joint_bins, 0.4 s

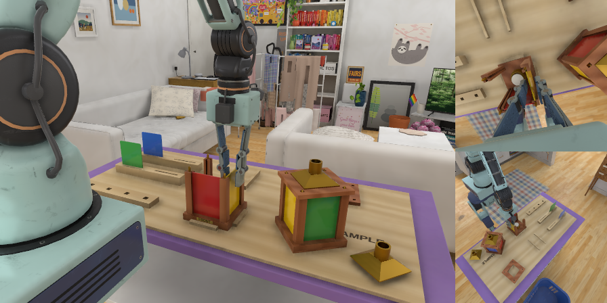R joints 8 24 -3 123 3 33 -13, 421 -75 117, 0 0 -100, 0 -100 0, 22. Torso joints 403. Base. Camera -166 -337 406, 85 40 -34, 42 -91 0

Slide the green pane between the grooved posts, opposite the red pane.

126 113 128 124 126 147 129 52 128 128 128 128
